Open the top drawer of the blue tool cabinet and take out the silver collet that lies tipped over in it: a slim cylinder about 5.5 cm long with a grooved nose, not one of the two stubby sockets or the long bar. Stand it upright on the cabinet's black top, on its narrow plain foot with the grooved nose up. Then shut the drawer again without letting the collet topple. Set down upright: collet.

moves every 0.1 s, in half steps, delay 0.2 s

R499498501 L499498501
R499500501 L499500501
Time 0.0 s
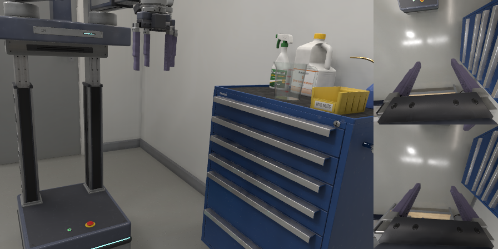C514 R477517462500600500585500553080e458454478 L479517502500600500585500553080e466454523

R499506501 L499506501
R499514501e500516500 L499514501e500516500
R499522501e500524500 L499522501e500524500
R499530501e500532500 L499530499e500532500
R500538500e500540500 L499538499e500540500
R499544499e500544500 L499544501e500544500
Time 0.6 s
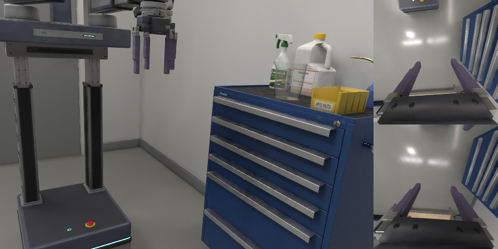C514 R477520462500600500585500553080e458459478 L479520502500600500585500553080e466459523

R497550500e500546500 L499550501e499546501
R499556501e499546501 L499558501e500546500
R499556501e500546500 L499556501e500546500
R499558501e500546500 L499558501e500546500
R499556501e500546500 L499556501e500546500
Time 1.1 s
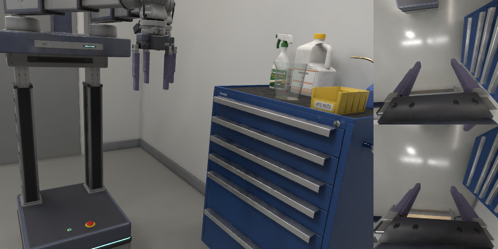C514 R477532462500600500585500553080e458471478 L479532502500600500585500553080e466471523

R499558501e500546500 L499558501e500546500
R499556501e500546500 L499558501e500546500
R499556501e500546500 L500556500e500546500
R500556500e500546500 L500556500e500546500
R500556500e500546500 L497558500e500546500
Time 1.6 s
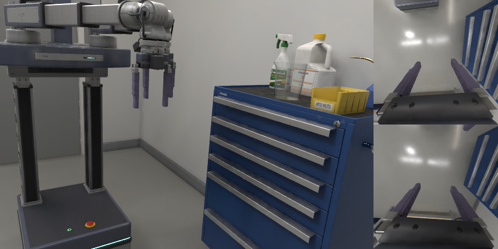C514 R477545462500600500585500553080e458483478 L479545502500600500585500553080e466483523

R499558501e500546500 L497558500e499546501
R497558500e499546501 L499558501e500546500
R497558500e500546500 L499558501e500546500
R499558501e500546500 L499558501e500546500
R499558501e500546500 L499558501e500546500
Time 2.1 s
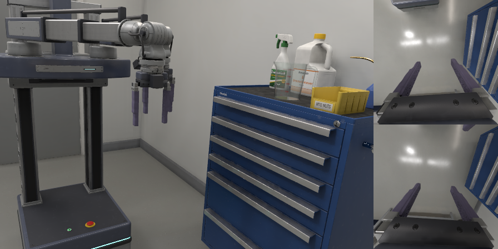C514 R477557462500600500585500553080e458496478 L479557502500600500585500553080e466496523

R500558500e500546500 L499558501e500546500
R500558500e500546500 L500558500e500546500
R499556501e500546500 L500556500e500546500
R499558501e499546501 L499558501e500546500
R499554501e500546500 L499554501e500546500
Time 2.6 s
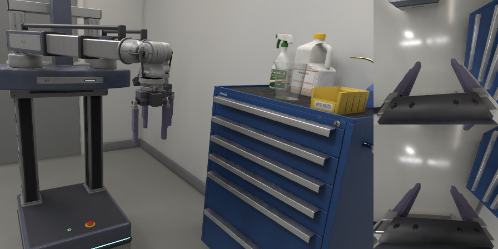C514 R477570462500600500585500553080e458508478 L479570502500600500585500553080e466508523

R499556501e500546500 L499556501e500546500
R499556501e500546500 L499556499e500546500
R500556500e500546500 L499558501e500546500
R500558500e500546500 L499558501e500546500
R499556501e500546500 L499556501e500546500
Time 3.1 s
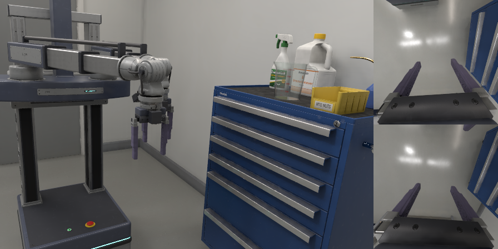C514 R477582462500600500585500553080e458521478 L479582502500600500585500553080e466521523

R497552500e499546501 L500552500e500546500
R497548500e500546500 L500548500e500546500
R500538500e500540500 L500538500e500540500
R500526500e500528500 L497526500e500528500
R499514501e500516500 L499514501e499516501
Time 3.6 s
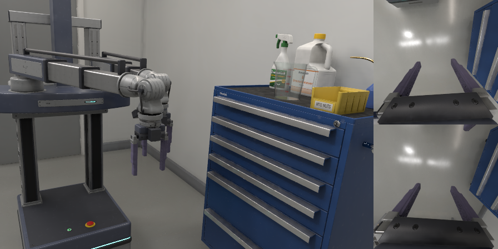C514 R477595462500600500585500553080e458533478 L479595502500600500585500553080e466533523

L499504501
hold
hold
R483498483500504500500 L518498507502502493500
R467498463500508500500 L538496516502502484497
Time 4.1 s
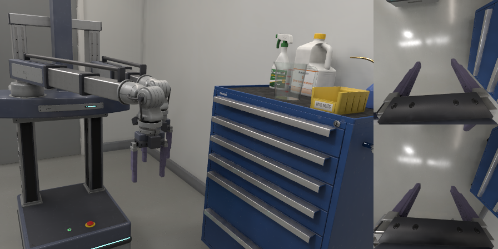C514 R477598462500600500585500553080e457535478 L479598502500600500585500553080e466535523

R447498442500512500500 L560494522502502476500
R436498434500514500500 L574490528502504470494
R425498425500516500500 L584486530502506468500
R420498422500516500500 L587480530502506465493
R417498425500516500500 L586474529504506463500
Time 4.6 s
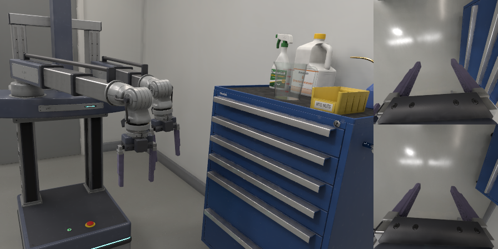C514 R465598449500600500590500545080e446535465 L493597507518598501585484550074e468535528

R412498426500516500500 L584470527505504462497
R409498429500516500500 L582464527504506463500
R408498433499516501500 L580460528504506463497
R415496440499516501500 L577456528506508463500
R427498450497514500500 L573452527506508463497
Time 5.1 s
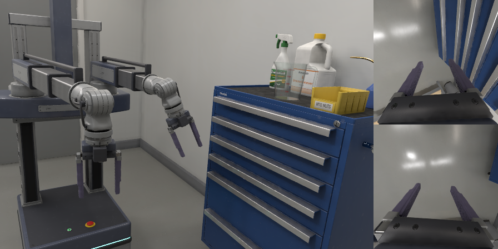C514 R443598429500600501595500531080e426535448 L515590514548588502578456545064e471535533

R444498465499510499500 L572448528506508463500
R459498478500506500500 L567446530506508463497
R478498488 L566442531508508465500
L564438532508510465500
L563436534509510466500
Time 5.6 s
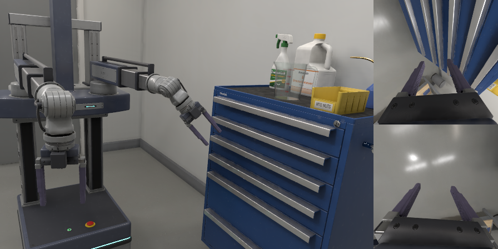C514 R428598419500600500598500522080e414535441 L534578521573568503563431536058e473535540

L561436538509510466500
L566436545509510469500
L568438551510508471497
L570450552509506478500
L567464547505504485500
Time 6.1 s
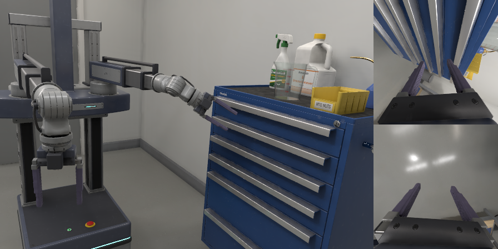C514 R427598419500600500598500522080e414535441 L551563531590544500542413525058e479535551

L559478538502502490500
L548486529501500496500
L536492521
L525494512
L513494507
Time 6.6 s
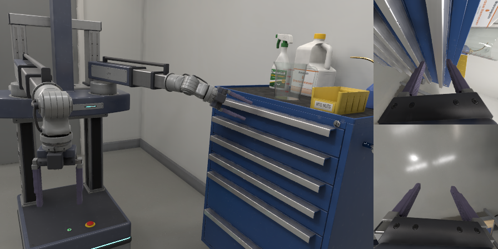C514 R427598419500600500598500522080e414535441 L567557541594534499534408520055e489535558

L503496503500500500500
hold
L497496500500500500460
L497496500500500500460
L497496500500500500460
hold
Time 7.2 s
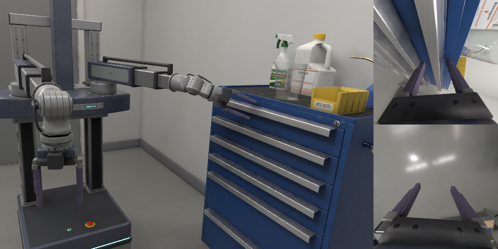C514 R428598419500600500598500522080e414535441 L569557543594534499533408520055e491535558

L500498500500500500460
L500498500500500500462
hold
hold
hold
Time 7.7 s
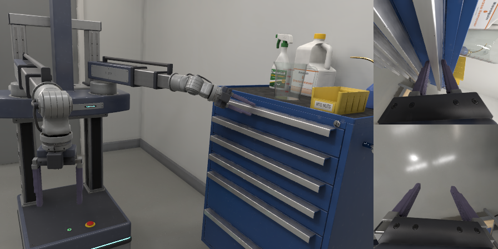C514 R427598419500600500598500522080e414535441 L569556543594533499533408520029e491535558

hold
L496500499
L493500496
L485500493
L476500487
L468500481
R497496500 L458500477
L450500471
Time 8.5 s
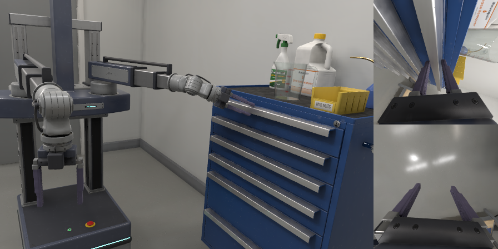C514 R428598419500600500598500522080e414535441 L568556542595533500532407520029e488535557

L446500466
L441500465
L436500462
R497496500 L429500458
L423500455
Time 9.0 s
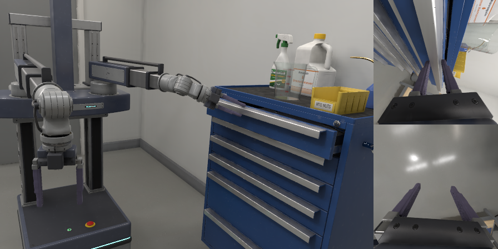C514 R428598419500600500598500522080e414535441 L556556534594533500532407520029e477535551

L415500449
L412500446
L411500444
L412500446
L415500449
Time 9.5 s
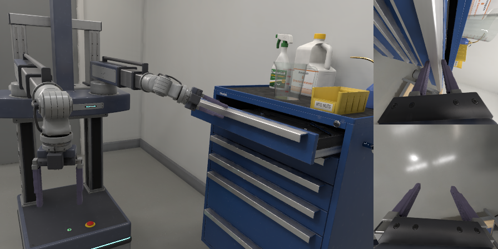C514 R428598419500600500598500522080e414535441 L536556522594533501532407520029e460535540

L420500452
L429500458
L436500462
L444500465
L450500471
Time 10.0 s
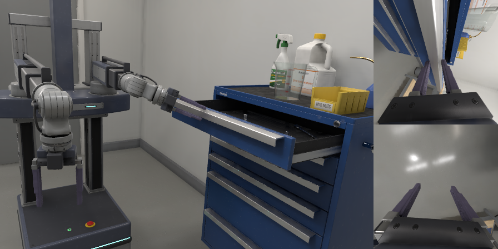C514 R427598419500600500598500522080e414535441 L515556509594533501532407520029e444535531

L455500474
L462500478
L469500482
L476500487
L482500490
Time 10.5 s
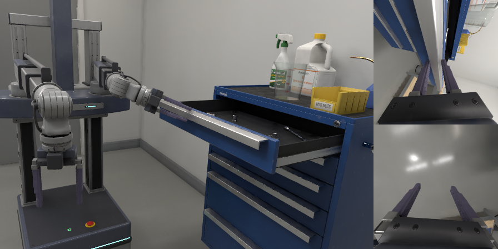C514 R427598419500600500598500522080e414535441 L504556502594533501532408520029e436535525

L489500494
L494500497
hold
hold
hold
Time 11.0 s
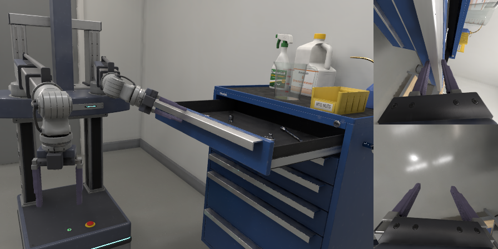C514 R427598419500600500598500522080e414535441 L502556501594533501532408520029e435535524

hold
hold
hold
hold
hold
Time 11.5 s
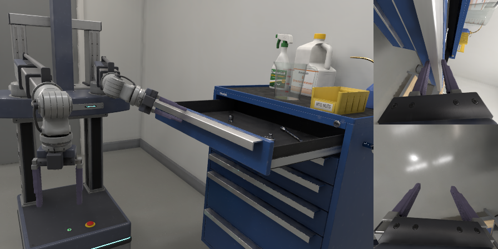C514 R427598419500600500598500522080e414535441 L502556501594533501532408520029e435535524

hold
hold
L499496501500500500500
hold
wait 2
L499496501500500500517
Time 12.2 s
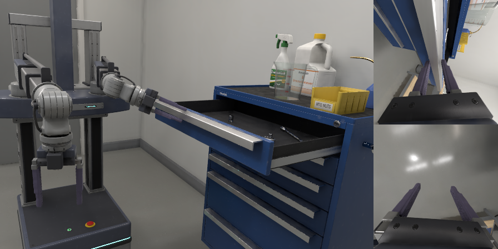C514 R427598419500600500598500522080e414535440 L502556501594533501532407520029e435535524

hold
hold
hold
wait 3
L489500494499502501500
L471502481
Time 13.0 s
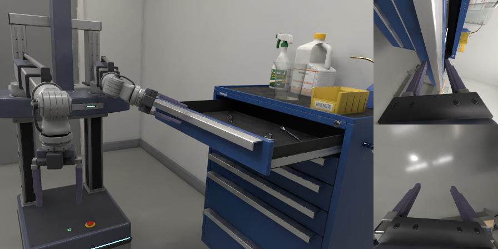C514 R427598419500600500598500522080e414535441 L501556501594533501532407520046e434535524

L455500474
L452500471
L465498481
L483498491
hold
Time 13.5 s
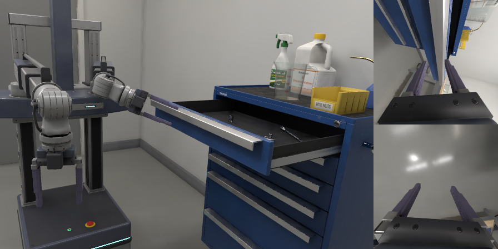C514 R427598419500600500598500522080e414535441 L492556495594534500533408520046e427535519

hold
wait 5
R500490503e500492500 L500490503e501492501
R500476503e500480500 L500476503e501480501
R500462500e500464500 L499462501e500464500
R500450500e501458499 L500450500e500458500
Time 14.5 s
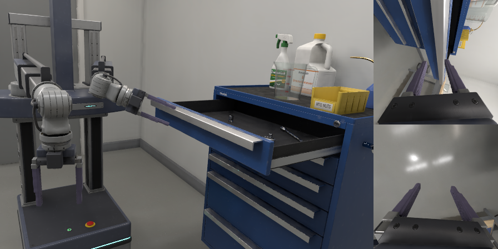C514 R427596419500600500598500522080e414533441 L492555495594533500533408520046e427533519

R500440500e500454500 L500442500e497454500
R500438503e500454500 L500440503e499454501
R499438501e500454500 L499444501e499454501
R499438501e500454500 L499446501e499454501
R500436500e500454500 L500444500e500454500
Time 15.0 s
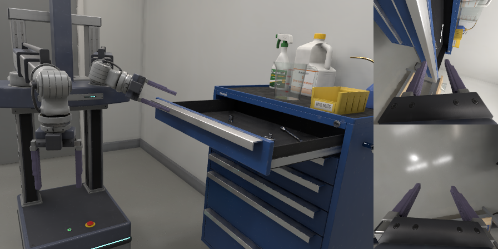C514 R427584419500600500598500522080e414521441 L492542495595532500532407520046e427521519

R501440501e500454500 L501448501e501454501
R501438501e500454500 L501446501e501454501
R499440501e500454500 L500448503e499454501
R499440501e500454500 L499448501e499454501
R499442501e500454500 L499450501e500454500
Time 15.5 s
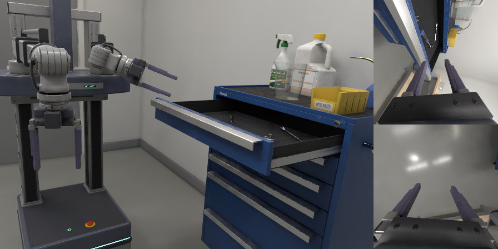C514 R427572419500600500598500522080e414509441 L492529494595532500531407520046e427509519

R500450500e500454500 L499456501e501454501
R500462500e500466500 L500470503e501466501
hold
L500498500
hold
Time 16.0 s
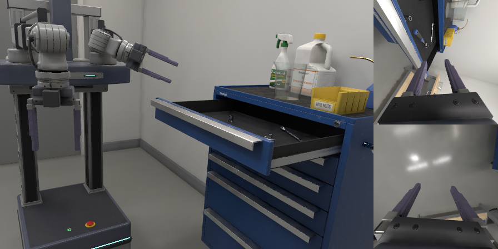C514 R427562419500600500598500522080e414499440 L492520495594534500533408520046e427499519

hold
hold
L511508514494498506500
L525520529490494510500
L539530546486490517500
L547540558484488521500
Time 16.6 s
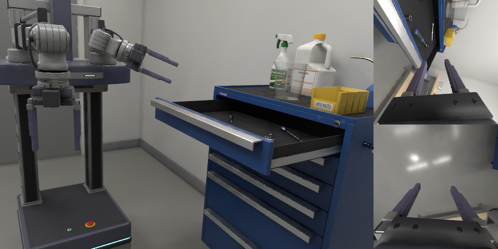C514 R427562419500600500598500522080e414499440 L493522496593536500535409523046e429499521

L551544565481488524500
L548546567480486525500
L545548570478486526500
L542546570478486526500
L540544570478486526500
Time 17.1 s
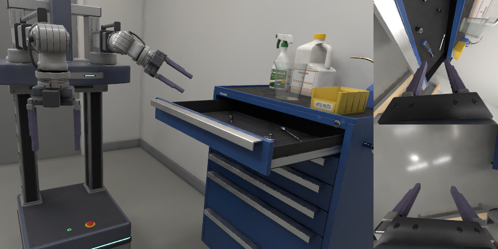C514 R427562419500600500598500522080e414499440 L506533511584554503548423541046e444499534

L535542569478484526500
L530540568478484526500
L524536566478486526500
L520534564477486525500
L514532561477486525500
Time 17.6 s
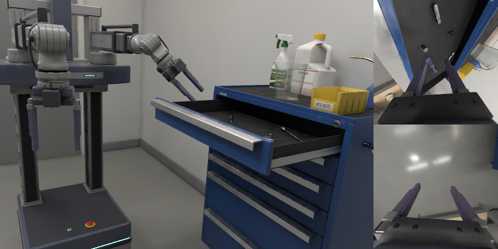C514 R427562419500600500598500522080e414499440 L515545529569572500557445562046e458499551

L510528557477486525500
L509524555474486525500
L506520552474486525500
L505516548475486524500
L503512541477488522500
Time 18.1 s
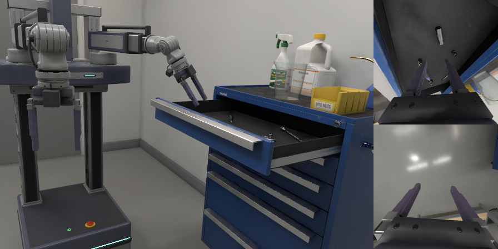C514 R427562419500600500598500522080e414499440 L519553545552585490557474578046e469499569

L501508535480488519500
L499504528486492514500
L500500520490494510500
hold
hold
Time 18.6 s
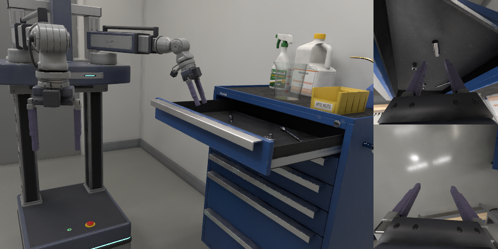C514 R427562419500600500598500522080e414499440 L519556554539590479551498586046e474499581

L499498501500500500500
L499498501
hold
L500504500503500506500
L501512499507500513500
